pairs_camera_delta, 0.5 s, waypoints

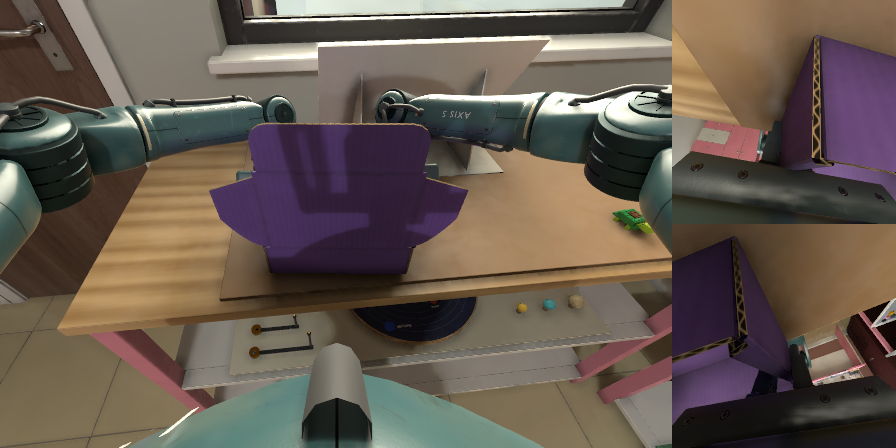R 111 27 497, 5 100 6, 99 -4 -12, 17. L -106 33 515, -1 99 11, 100 1 0, 9. Base. Head 0 46. Camera 428, 0 -70 -72

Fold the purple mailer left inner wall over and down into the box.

R: position x=+4 y=+3 z=+3 rotation rx=+0.1 ry=-4.8 rz=+4.0 grip=-10 | L: position x=+0 y=+5 z=+3 rotation rx=-2.7 ry=+0.2 rz=+0.2 grip=-5 | base forward=+0 left=+0 turn_left=+0.0 | head pan=+0.2 tilt=-0.2
